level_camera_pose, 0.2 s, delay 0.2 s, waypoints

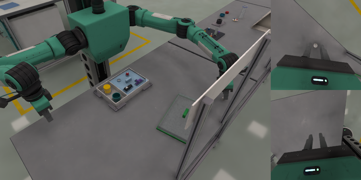R -360 565 422, 0 100 0, -70 0 71, 23. L 456 706 649, 23 97 -6, -26 0 -97, 32. Base. Camera 749, -2 71 70, 100 3 0
R410641355500600500430500571023 L614677412523597494474500403032 B500500500

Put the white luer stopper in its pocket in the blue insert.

R410641356500600500429500571023 L614681412523597494475500403029
